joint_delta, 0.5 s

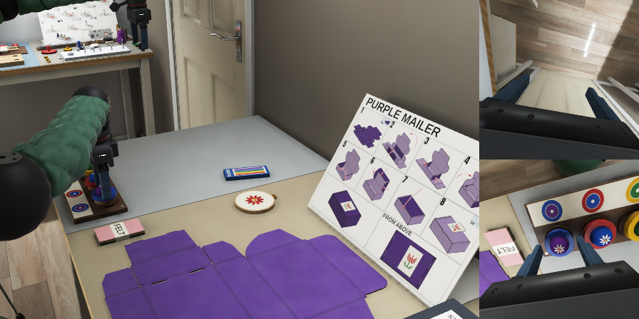R joints 91 70 -98 140 -96 85 -109, 499 -281 56, 0 0 -100, 0 100 0, 66. L joints 99 58 -88 94 95 -99 37, 810 415 233, 0 0 -100, 0 100 0, 110. Torso joints 546. Base. Camera 321 -1417 647, 39 81 -43, 90 -44 -1

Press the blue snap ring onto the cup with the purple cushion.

R500499501499501501500473 B500500500
